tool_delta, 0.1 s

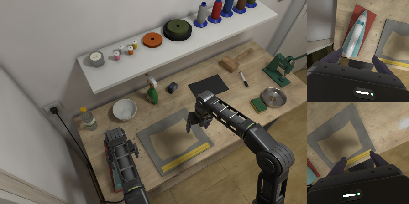R 208 1048 525, 0 100 0, 97 0 24, 87. L -155 1023 344, 0 100 0, 88 0 48, 110. Camera 2089, -2 83 55, 100 2 0

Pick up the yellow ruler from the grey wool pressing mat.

R494508517500500519493 L500500500500500500500
